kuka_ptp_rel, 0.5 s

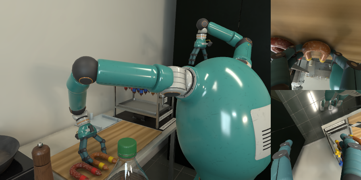R joints 122 91 -65 115 127 -111 -30, 329 -279 402, 0 0 -100, 0 100 0, 126, tips 0 -75 146, 12 74 147, -12 74 147. L joints 80 98 -105 100 -66 80 -62, 226 486 30, -56 -14 -81, 34 -94 -8, 70, tips 0 46 145, 12 -42 146, -12 -41 146. Torso joints 461. Base. Camera -476 757 504, 81 -54 -23, -55 -83 1

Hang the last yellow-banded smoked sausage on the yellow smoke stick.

R: PTP_REL {A1 -0.05, A2 0.14, A3 0.00, A4 0.06, A5 0.00, A6 0.03, A7 -0.09}
L: PTP_REL {A1 1.55, A2 6.00, A3 1.68, A4 7.11, A5 -5.06, A6 -4.35, A7 4.07}
L: GRIP(51.1)
L: SET_thumb({thumb_x 0.0, thumb_y -3.3, thumb_z -1.0})
L: SET_index({index_x 0.0, index_y 4.5, index_z -1.1})
L: SET_middle({middle_x 0.0, middle_y 4.7, middle_z -1.1})
